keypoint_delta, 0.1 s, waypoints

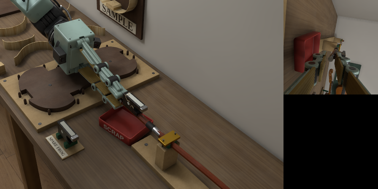R -34 581 694, 61 17 -77, 13 -98 -11, 24. Camera 657, 3 64 77, 100 -5 0

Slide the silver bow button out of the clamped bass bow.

R500500501524484516475516483
